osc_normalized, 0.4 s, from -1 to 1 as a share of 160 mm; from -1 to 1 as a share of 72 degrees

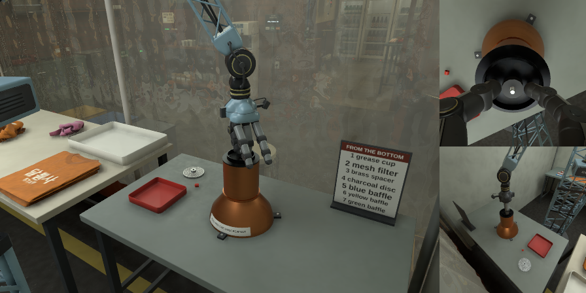R 486 -538 265, 1 0 -100, -83 -56 0, 32, tips 0 -29 176, 30 125 157, 0 27 178, -30 124 157. Camera -402 -689 693, 88 22 -42, 22 -97 -3

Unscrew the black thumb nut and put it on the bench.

[-0.001, -0.003, 0.000, 0.003, -0.003, 0.048, 0.86, 0.000, 0.118, -0.054, 0.000, -0.041, 0.032, 0.000, -0.183, -0.085, 0.000, -0.023, 0.018]
